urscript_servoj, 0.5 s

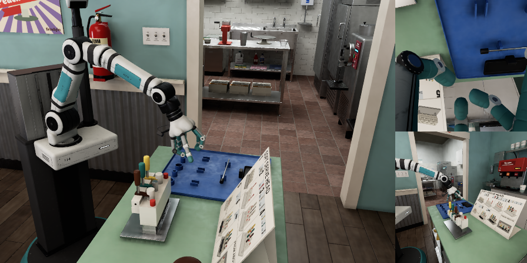R joints -18 19 94 9 39 -48, 679 223 179, 42 23 -88, 40 82 41, 26, tips 0 -25 133, 112 -36 130, 11 15 133, -11 15 133, -113 -36 129. Torso joints 553. Camera 1489 -605 756, -64 66 -39, 72 70 1
servoj([-0.3077, 0.3252, 1.6446, 0.1505, 0.6820, -0.8441])
rq_move(214)
set_thumb([0.000, -0.025, 0.133])
set_index([0.112, -0.036, 0.130])
set_middle([0.011, 0.015, 0.133])
set_ring([-0.011, 0.015, 0.133])
set_little([-0.113, -0.036, 0.129])
set_torso([0.553])

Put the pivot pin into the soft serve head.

servoj([-0.4144, 0.4412, 1.5828, 0.0725, 0.6435, -0.4822])
rq_move(224)
set_thumb([0.000, -0.019, 0.132])
set_middle([0.009, 0.013, 0.131])
set_ring([-0.009, 0.012, 0.132])
set_little([-0.112, -0.036, 0.130])
